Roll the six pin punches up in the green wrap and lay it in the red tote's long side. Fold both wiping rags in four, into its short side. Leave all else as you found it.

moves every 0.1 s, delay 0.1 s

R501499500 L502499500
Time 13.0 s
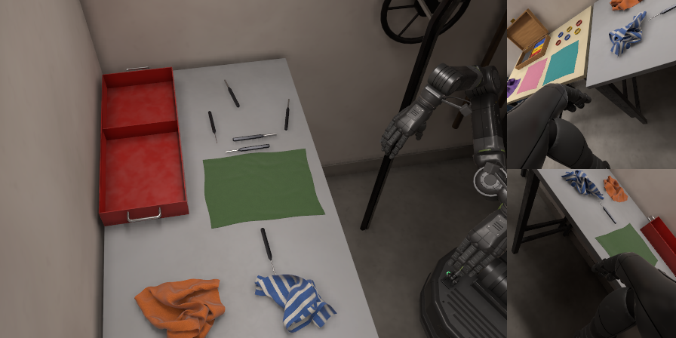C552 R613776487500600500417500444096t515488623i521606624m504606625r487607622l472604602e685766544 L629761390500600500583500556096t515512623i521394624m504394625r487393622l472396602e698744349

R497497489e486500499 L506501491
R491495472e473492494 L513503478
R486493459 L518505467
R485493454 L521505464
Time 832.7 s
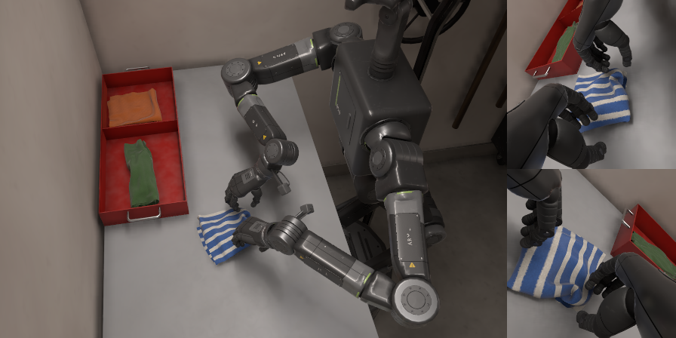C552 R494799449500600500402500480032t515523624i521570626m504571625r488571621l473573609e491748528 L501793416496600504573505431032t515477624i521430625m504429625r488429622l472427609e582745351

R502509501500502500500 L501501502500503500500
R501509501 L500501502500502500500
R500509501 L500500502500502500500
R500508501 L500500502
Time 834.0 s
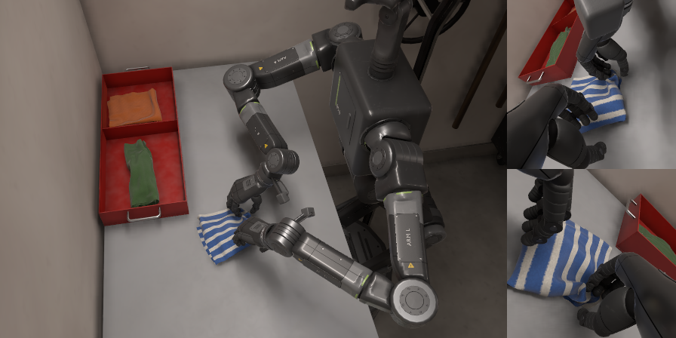C552 R494805448499600500401499484023t515528624i521565626m504566625r488567621l473568609e492751527 L502795416496600504569506428032t515477624i521430625m504429625r488429622l472427609e582745352

R498502500499500501500t500504500i500494500m500495500r500496500l500495500
Rt500504500i500494500m500495500r500496500l500495500
R499502501500500501500t500504500i500494500m500495500r500496500l500495500
R499502501t500504500i500493500m500495500r500496500l500495500
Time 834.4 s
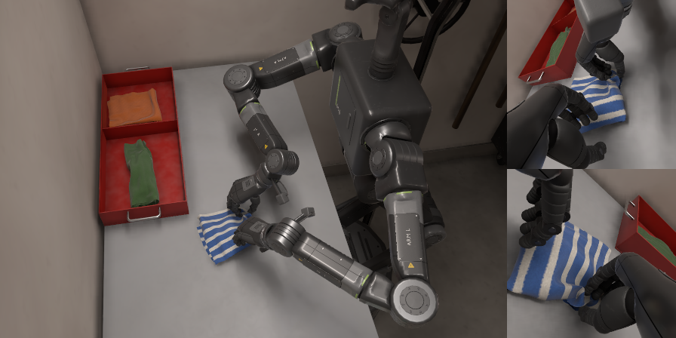C552 R493805448497600499401497484012t515532624i521559626m504560625r488562621l473562609e492751527 L502795416496600504569506428032t515477624i521430625m504429625r488429622l472427609e582745352

R498502501500500501500t500505500i500493499m500495500r500496500l500495500
R498502501500500501500t500505500i500492499m500495500r500496500l500495500
R498502501500500501500t500505500i500492499m500495500r500496500l500495500
Rt500507500m500495500r500496500l500495500
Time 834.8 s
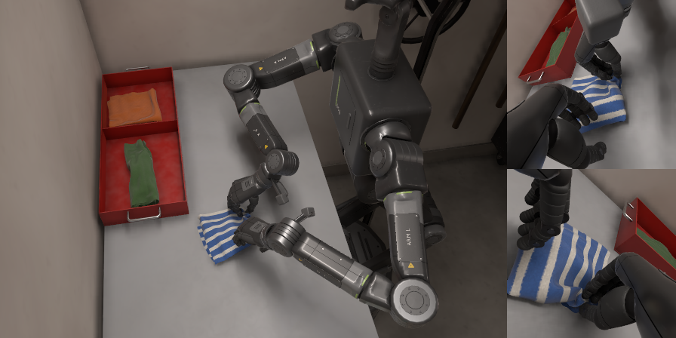C552 R492805448495600499402495483003t515535625i521553626m504554626r488557621l472556609e492751527 L502795416496600504569506428032t515477624i521430625m504429625r488429622l472427609e582745352

Rt500503499i500494498m500494500r500495500l500495500
R499502501m500494500r500495500l500495500
Rt501513496i500495498m501497498r500494500l500496500
Rt502529489i499488495m501495496r500494500
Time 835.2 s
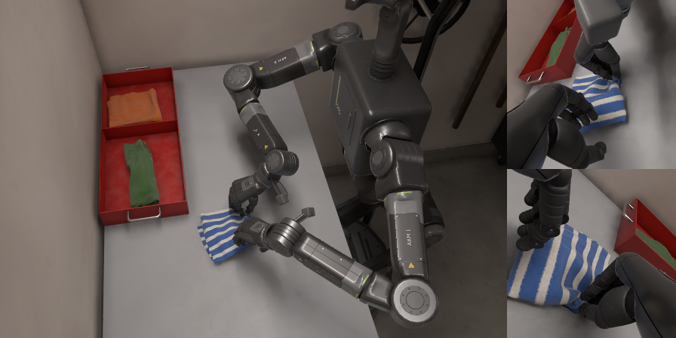C552 R492805448495600499402495483000t515534625i521548625m504550626r488551622l472550609e492751527 L502795416496600504569506428032t515477624i521430625m504429625r488429622l472427609e582745352

Rt505543479i498481490m501491494
Rt506546475i496478489m501489494
hold
Ri497476488
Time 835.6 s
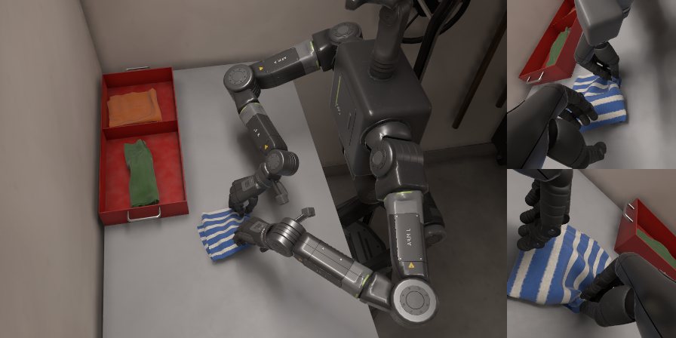C552 R492805448495600499402495483000t515537625i521550625m504551625r488547622l472549609e492751527 L502795416496600504569506428032t515477624i521430625m504429625r488429622l472427609e582745352

Rt506545474i497476487m501488493
hold
hold
Rt505545475m496488494
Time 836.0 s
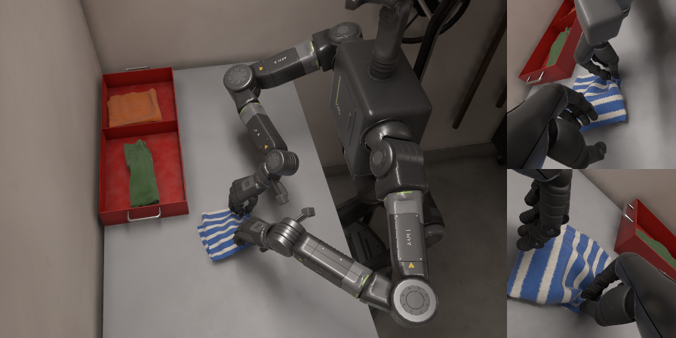C552 R492805448495600499402495483000t516538625i521551626m509551625r488547622l472549609e492751527 L502794416496600504569506428032t515477624i521430625m504429625r488429622l472427609e582745352

R499501502
R499498502500499501500
R499495503500498501500e497493502
R499493503500498500500i497473486
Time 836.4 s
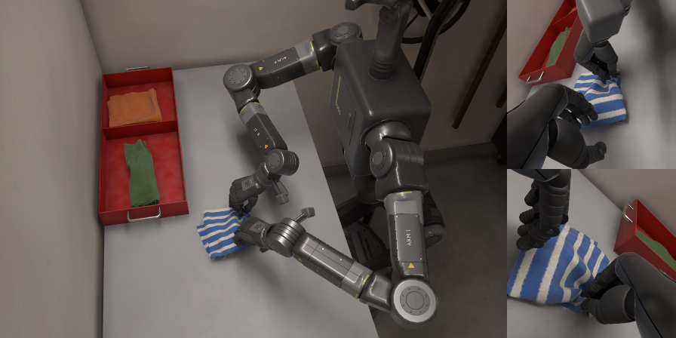C552 R492804448495600499402495482000t515541624i521552626m503548624r488547622l472549609e492750528 L502795416496600504569506428032t515477624i521430625m504429625r488429622l472427609e582745352

R499492505499497500500
R499492506498495499500
R497492508497494499500
R497492509497493499500
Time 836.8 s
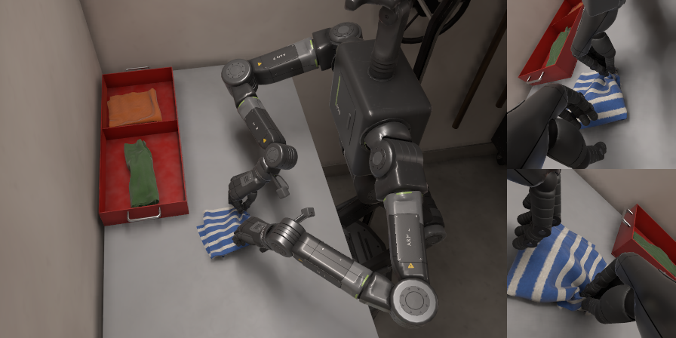C552 R491801450496600497403495476000t515542624i522552626m503548624r488547622l472549609e490748532 L502795416496600504569506428032t515477624i521430625m504429625r488429622l472427609e582745352

R497493510497493499500
R498493510496493499500
R498495508497494499500 L500499501
R499497504
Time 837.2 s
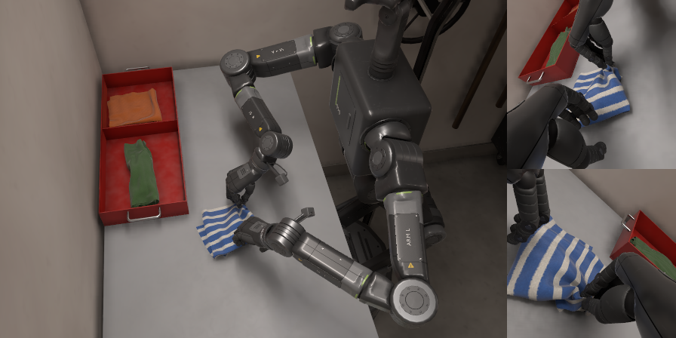C552 R490799453498600492406495467000t515542624i522552626m503548624r488547622l472549609e489746541 L502795416496600504569506428032t515477624i521430625m504429625r488429622l472427609e582745352

hold
hold
hold
L501502510499498500500
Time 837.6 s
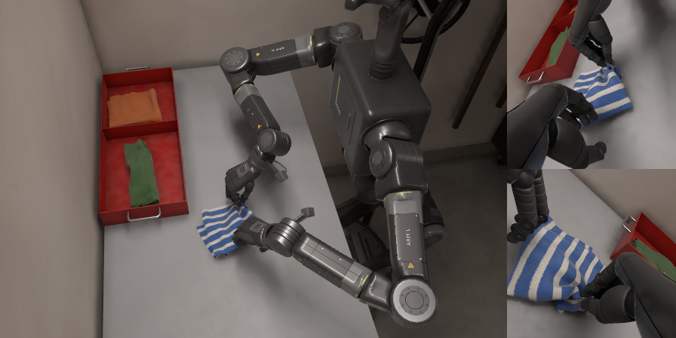C552 R490799453498600492406495466000t515542624i522552626m503548624r488547622l472549609e489746541 L501795416496600504569506428032t515477624i521430625m504429625r488429622l472427609e582745352

L503505519499495500500
L504506525500494500500
L504507524500494500500
L503507523500494500500
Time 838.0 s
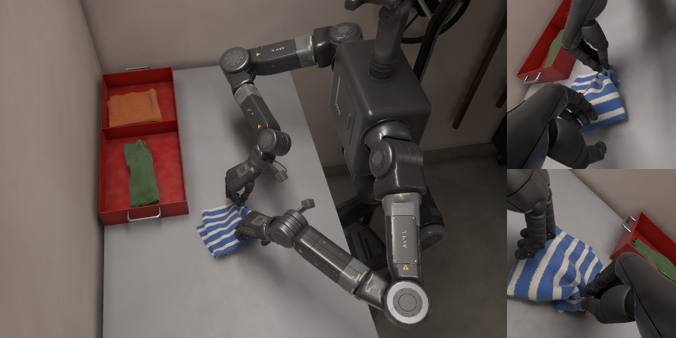C552 R490799453498600492406495466000t515542624i522552626m503548624r488547622l472549609e489746541 L503797424496600504574505433032t515477624i521430625m504429625r488429622l472427609e580752354

L503508522500494500500
L501509516500496500500
L500511510500498500500
L499511504
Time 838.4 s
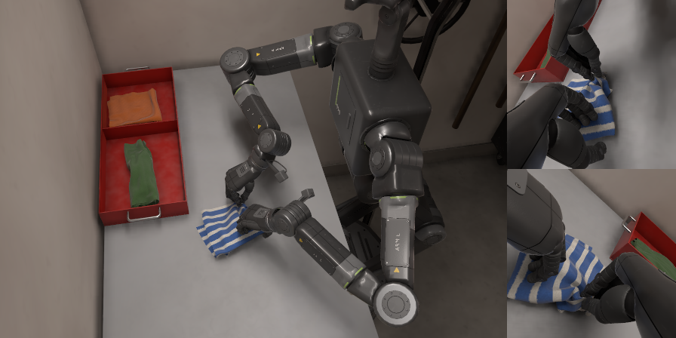C552 R490799453498600492406495466000t515542624i522552626m503548624r488547622l472549609e489746541 L503801430496600503578505438032t515477624i521430625m504429625r488429622l472427609e577759357

L500511502
L500509501
L500508501
L500506501
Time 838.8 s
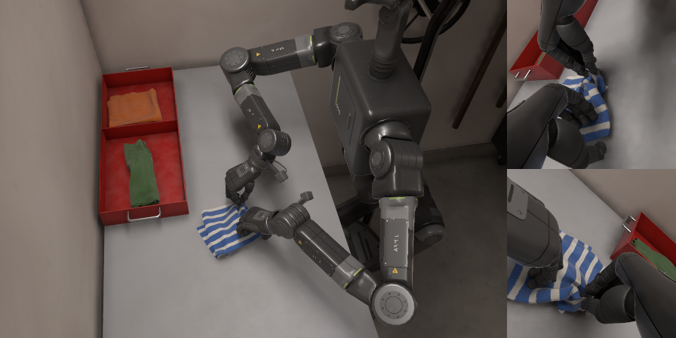C552 R490799453498600492406495466000t515542624i522552626m503548624r488547622l472549609e489746541 L503805431496600503578505438032t515477624i521430625m504430625r488430622l472427609e578761358

Lm499499501
R500499501 Lr499499500
Li500500501
hold
Lt501496501i500504501m500504501r500505500l500505500
L499502501500500500500t501496500i500505500
L498502501t500495500i500506500m500505500r500505500l500505500
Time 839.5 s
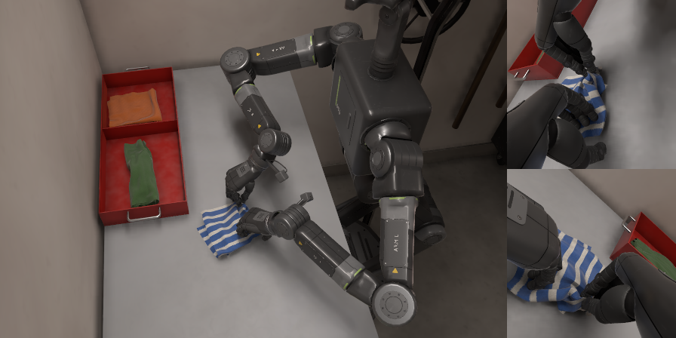C552 R490799453498600492406495466000t515542624i522552626m503548624r488547622l472549609e489746541 L503805431495600504578506438029t515476625i521431626m504432625r487431622l472429609e578761358

L498502502500500500500t500494500i500507500m500506500r500505500l500505500
L498502502i500506500m500506500r500505500l500505500
L498502501500500500500t500495500i500507500m500505500r500505500l500505500
L499502501500499500500t500495500i500508500m500506500r500505500l500505500
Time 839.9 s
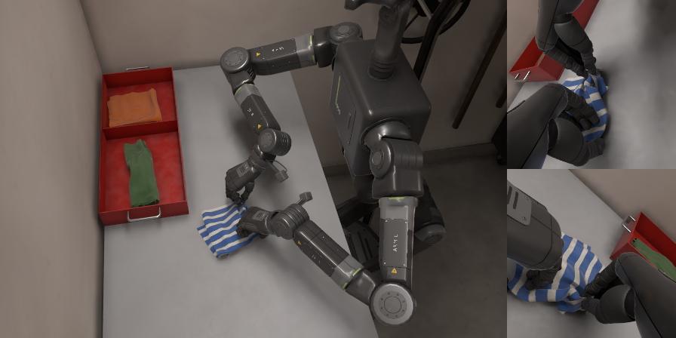C552 R490799453498600492406495466000t515542624i522552626m503548624r488547622l472549609e489746541 L502805432495600504578507438017t515470625i521438626m504438626r487438622l472436609e577762358

L499502501t500494500i500508499m500505500r500505500l500505500
L499503501500500500500t500494500i500509499m500505500r500505500l500505500
L498503501t501494500m500505500r500505500l500505500
L499503502500500500500t501493500i500503499m500505500r500505500l501505500
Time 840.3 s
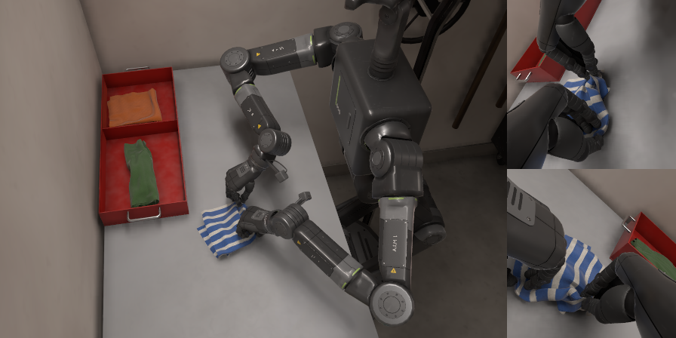C552 R490799453498600492406495466000t515542624i522552626m503548624r488547622l472549609e489746541 L501805432493600505578508438006t514466625i521444627m504444625r487444622l472442609e577763359

L499503502500500500500t501492499m500505500r500505500l501505500
Lt501491499m500505500r500506500l500505500
L499503501t501490499m500505500r500505500l500505500
Lt502489497i499506498m500502499
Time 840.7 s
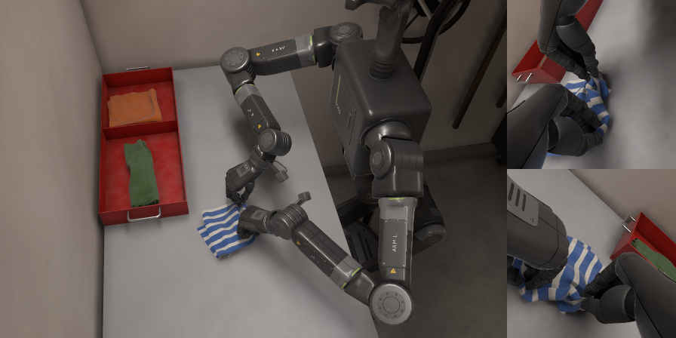C552 R490799453498600492406495466000t515542624i522552626m503548624r488547622l472549609e489746541 L501805433493600506578509438000t514462626i521445626m504449626r487450622l472448609e577763359

Lt504473488i499515494m501507496
Lt506459478i498524490m501511494
Lt507456474i498526488m501512493
hold
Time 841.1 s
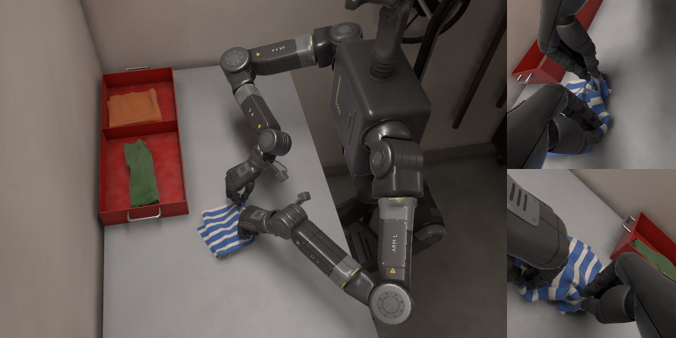C552 R490799453498600492406495466000t515542624i522552626m503548624r488547622l472549609e489746541 L500805432493600506578509438000t513456624i522445627m504453624r487453622l472451609e577763359

Lt508464477
Lt507466478
hold
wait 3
R499498502 L500499500
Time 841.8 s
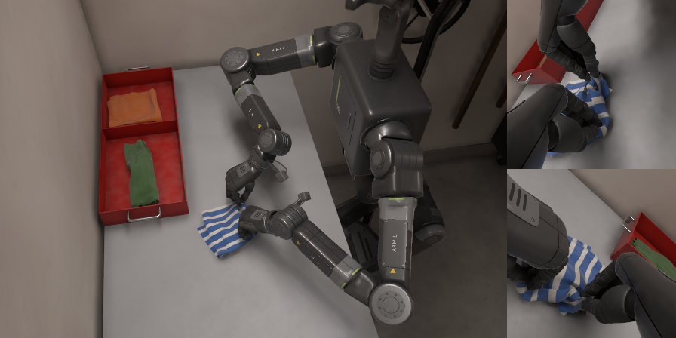C552 R490799453498600492406495466000t515542624i522552626m503548624r488547622l472549609e489746541 L501805433493600506578509438000t514450622i522444627m504451624r487453622l472451609e577763359

R499497502 L500496500
R499495502 L499492500
R499495502 L499490500
R498493502499500501500 L499487499500500501500t506468480
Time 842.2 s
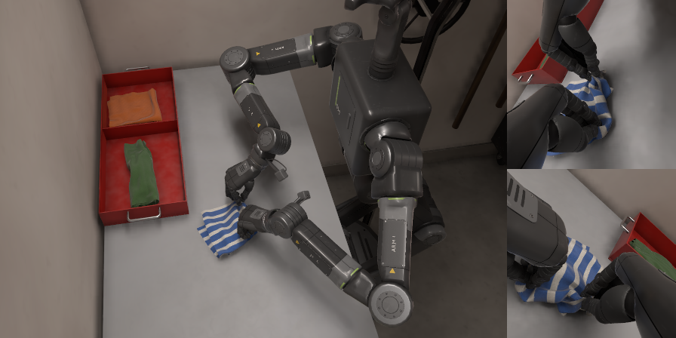C552 R490798454498600492406495466000t515542624i522552626m503548624r488547622l472549609e489745542 L500803432493600506578509438000t514450622i522444627m504451624r487453622l472451609e576762359

R497491502499499503500 L498485499501499502500
R496488501498498504500 L495482498502499503500
R495487501498498505500e498491503 L494481497503499504500
R494486501498498505500e498490503 L493480496503499504500
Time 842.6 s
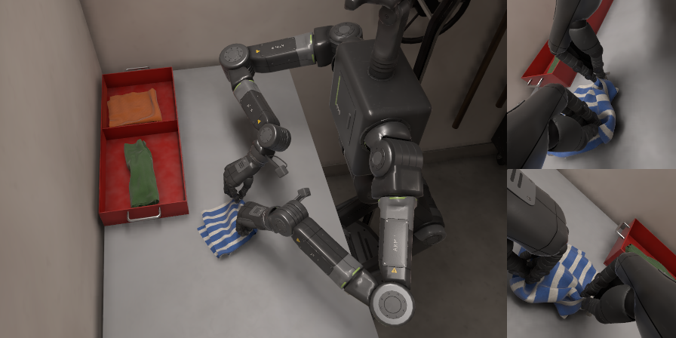C552 R488794454493599490407490465000t515542624i522552626m503548624r488547622l472549609e488743543 L498796431490599508578513439000t514449622i522443627m504451625r487453622l472451609e577759357

R494486500498498505500e498491503 L494481497503498504500
R495486500497498505500e498493503 L494481497503498504500
R495486501497498505500 L494481497503499504500
R497491502 L496487498
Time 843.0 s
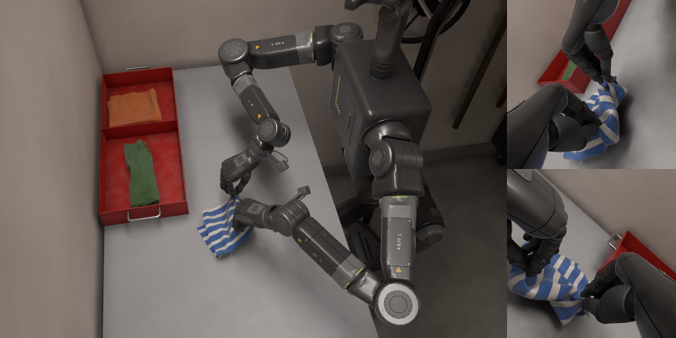C552 R485788454486598487409482462000t515542624i522552626m503548624r488547622l472549609e488740544 L496789430484598512579520442000t514449622i522443627m504450625r487453622l472451609e577756355

R498495501
R500499501
hold
hold
R501499501500500501500
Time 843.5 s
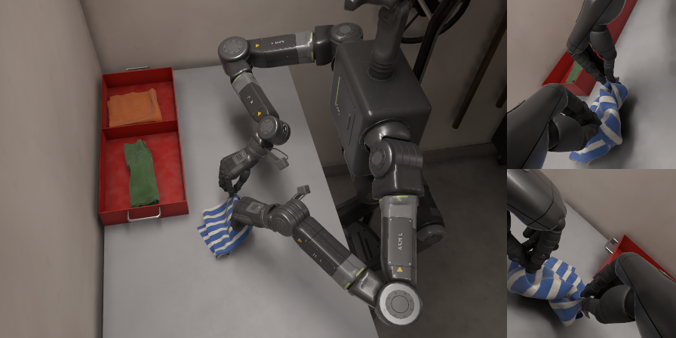C552 R485787454486598486409481462000t515542624i522552626m503548624r488547622l472549609e488739545 L495788429483598513579521442000t514449622i522443627m504450625r487453622l472451609e577755355

R498495501499500502500 L497495501500499501500
R493486501499500503500 L492486500502499503500
R489479502498501504500 L488478500503499504500
R488476502498501505500 L487476499503499505500
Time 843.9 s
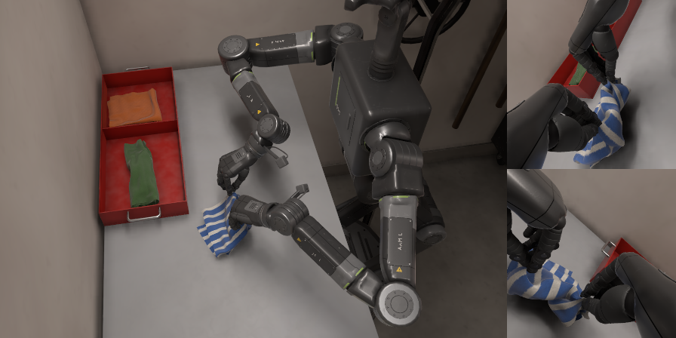C552 R482783454482597485410478463000t515542624i522552626m503548624r488547622l472549609e487737546 L492783429480597515579525443000t514449622i522443627m504450625r487453622l472451609e576755355

R489477501497501505500 L487476500503498505500
R488477501497501506500e499486502 L487476500503498505500
R488477503498501506500 L487476501503499505500
R488476504498501506500 L487476503503499505500
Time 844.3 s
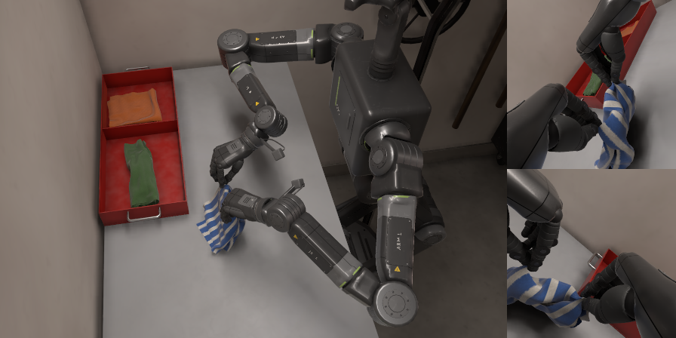C552 R477773454474595483412469465000t515542624i522552626m503547624r488547622l472549609e487732547 L486774429474595518578532446000t514449622i522443627m504450625r487453622l472451609e573755355

R488475506498502505500 L486475505503499505500
R488474508498503505500 L485474506503500505500
R488473509498503506500 L485473507503500505500
R488473510499503506500e500484507 L485473508503500505500
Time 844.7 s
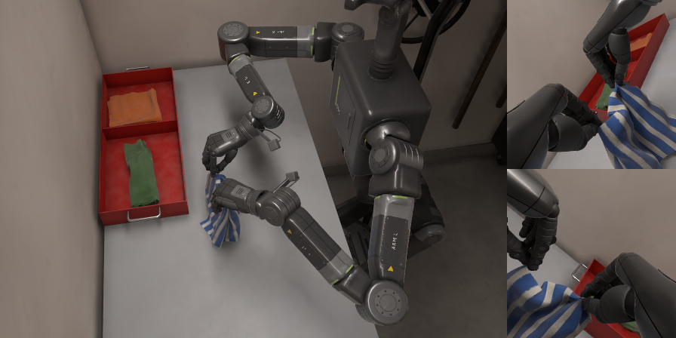C552 R472763457467592481413462469000t515542624i522552626m503547624r488547622l472549609e487728550 L480764431467592523576540448000t514448621i522443627m504450625r487453622l472451609e567756357

R488473510499503506500e500483508 L485473508503500505500
R488473509498503506500e501485506 L486473508503500504500
R491479508498503504500 L489478507502500504500
R496488505
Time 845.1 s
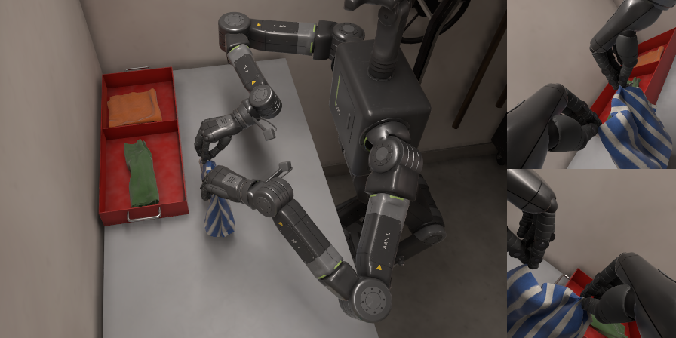C552 R467753460459589481415455473000t515542624i522552626m503547624r488547622l472549609e487722553 L474753434462589526573546450000t514448621i522443627m504450625r487453622l472451609e559758360

R500496502500500501500 L499497502
hold
hold
hold
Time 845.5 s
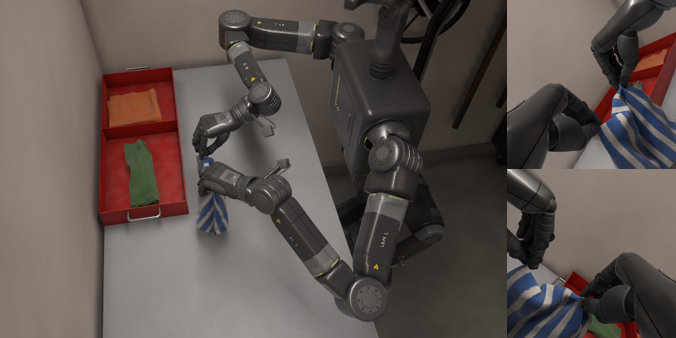C552 R466752460458589481415455473000t515542624i522552626m503547624r488547622l472549609e487722553 L474753434461588526573547450000t514448621i522443627m504450625r487453622l472451609e559758360

hold
R501499502
L502499502
R501499502
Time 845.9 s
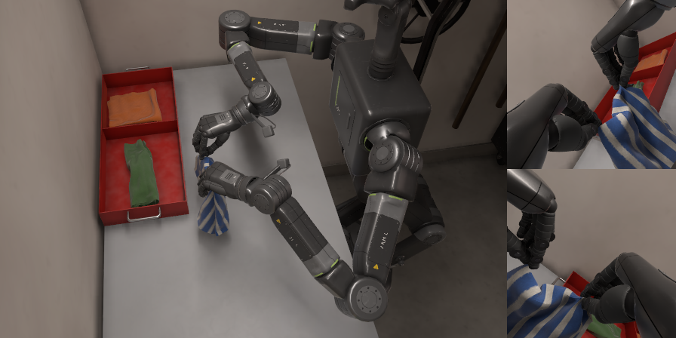C552 R466752460458589481415455473000t515542624i522552626m503547624r488547622l472549609e487722553 L474753434461588526573547450000t514448621i522443627m504450625r487453622l472451609e559758360

hold
hold
hold
hold
